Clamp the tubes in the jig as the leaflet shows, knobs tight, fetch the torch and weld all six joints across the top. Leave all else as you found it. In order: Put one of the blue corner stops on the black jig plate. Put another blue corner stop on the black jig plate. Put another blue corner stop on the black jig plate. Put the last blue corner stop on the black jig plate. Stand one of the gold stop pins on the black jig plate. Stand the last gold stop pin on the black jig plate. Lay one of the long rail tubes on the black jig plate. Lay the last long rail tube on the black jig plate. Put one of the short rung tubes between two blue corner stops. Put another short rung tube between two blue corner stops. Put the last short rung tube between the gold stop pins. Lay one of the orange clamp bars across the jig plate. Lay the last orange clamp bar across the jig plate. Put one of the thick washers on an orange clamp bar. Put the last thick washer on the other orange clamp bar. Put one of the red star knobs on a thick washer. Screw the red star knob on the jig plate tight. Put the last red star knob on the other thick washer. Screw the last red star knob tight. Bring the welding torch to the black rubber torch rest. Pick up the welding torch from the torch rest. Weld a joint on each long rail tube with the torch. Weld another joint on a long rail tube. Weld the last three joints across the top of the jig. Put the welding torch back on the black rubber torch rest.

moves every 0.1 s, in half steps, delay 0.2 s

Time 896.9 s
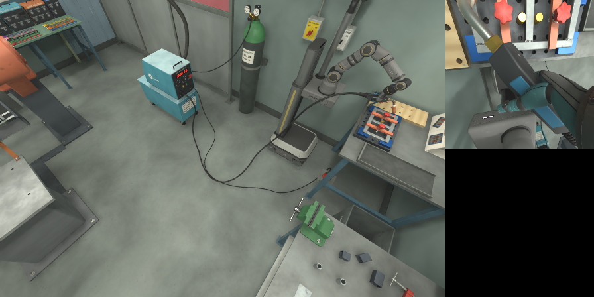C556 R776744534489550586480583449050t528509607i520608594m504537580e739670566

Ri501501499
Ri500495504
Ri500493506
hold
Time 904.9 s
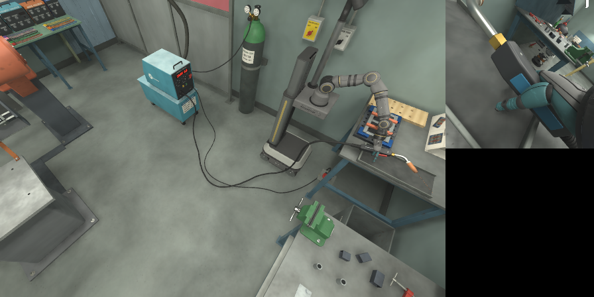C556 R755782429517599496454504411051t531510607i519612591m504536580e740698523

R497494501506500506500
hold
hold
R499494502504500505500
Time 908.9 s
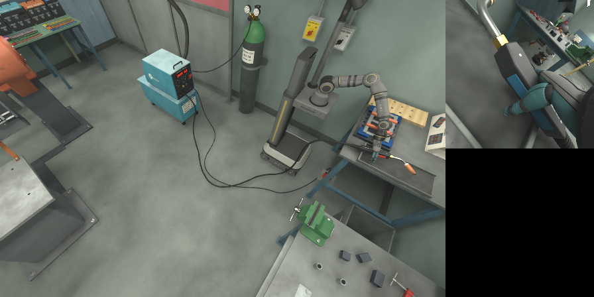C556 R755784430515599498454505411077t515514608i523617586m507591601e741700522

hold
hold
hold
hold
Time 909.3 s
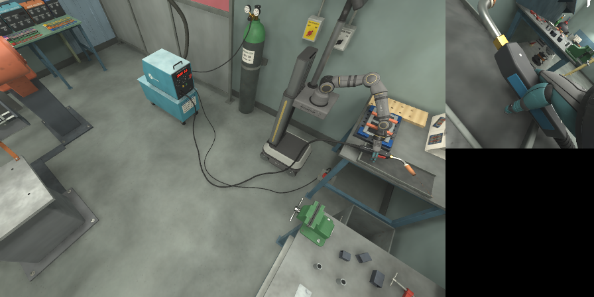C556 R755784430515599498454505411074t515517608i521616586m507591601e741700522

hold
hold
R494490499
R487474500
R482456499e485468510
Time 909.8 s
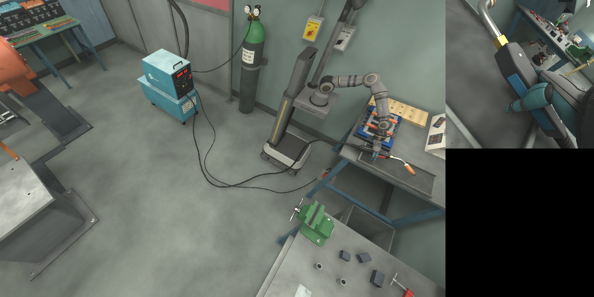C556 R755784430515599498454505411073t515518608i521616586m507591601e741699522

R479444500e482462513
R478430502499500493500t500473496i500505495e479454518
R475412504t502469495e470444525
R476412507498500495500t501469493m499500500e469444527
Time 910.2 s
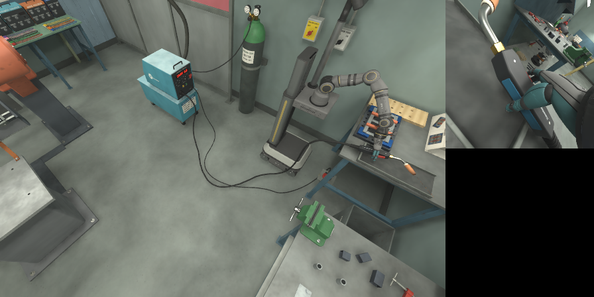C556 R752777430516599498454506411074t515516608i521615587m507591601e738694524

R482438508t497482495i501502498m498499502
R490468506t495492497m497499503
R497490501500500500500m498498503
Rt497498499m498499502
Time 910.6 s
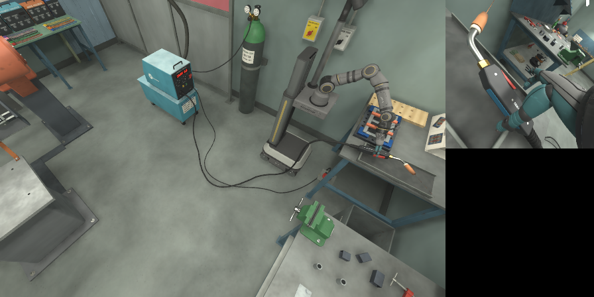C556 R749766431518598497454506411080t513486602i521620582m505590602e734687527

Ri501500500m499500502
hold
R500484500t500499500
R500462500
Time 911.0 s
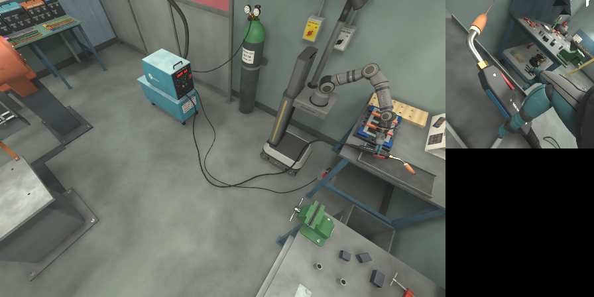C556 R749765431518598497454506411080t510484601i522620582m504590605e734687527

R495432504t500499500
R489408508
R474396518
R459394530
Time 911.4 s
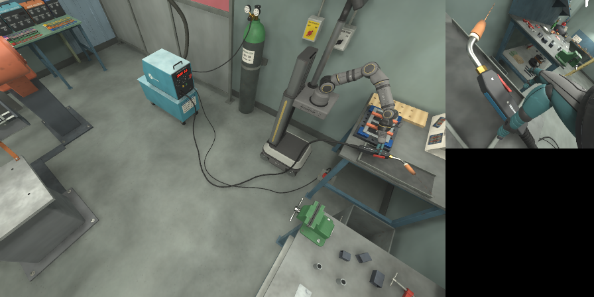C556 R748758431518598497454506411080t510483601i523620582m504590605e732684529

R442402544
R429412555
R421422562
R419428565
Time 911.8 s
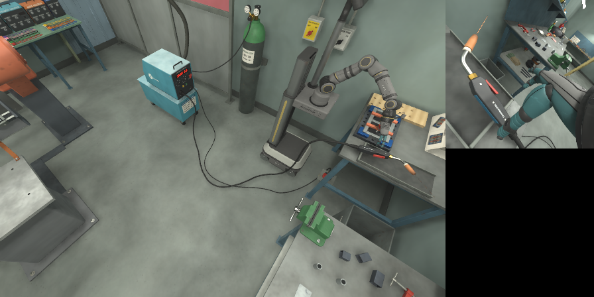C556 R741742437518598496454505411080t510483601i523620582m504590605e724674537

R420436563e398450561
R422444560e411464558
R431454551e442480557
R446464541e474492552
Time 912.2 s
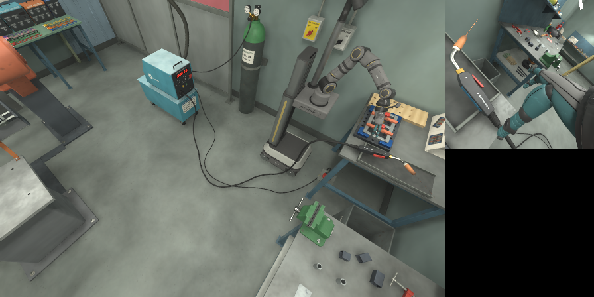C556 R730732446519598496455505411080t510483601i523620582m504590605e713668544

R463474530e491498541
R480482516
hold
hold
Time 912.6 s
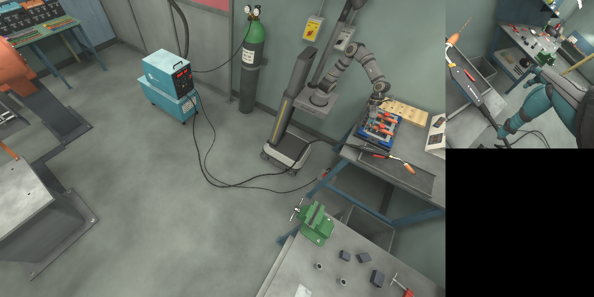C556 R722726452519598497454506411080t510483601i523620582m504590605e706665554

hold
hold
hold
hold
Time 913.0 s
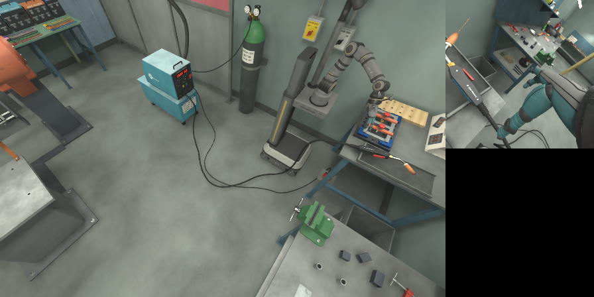C556 R721725453518598497454506411080t510483601i523620582m504590605e706665554

hold
hold
hold
hold
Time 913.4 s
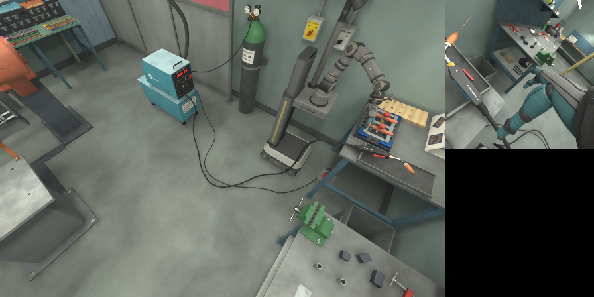C556 R721725453518598497454506411080t510483601i523620582m504590605e706665554

hold
hold
hold
hold
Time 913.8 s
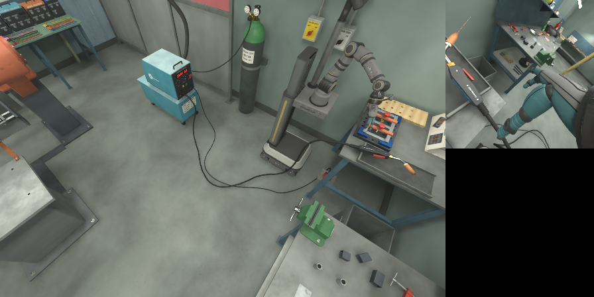C556 R721725453518598497454506411080t510483601i523620582m504590605e706665554

done
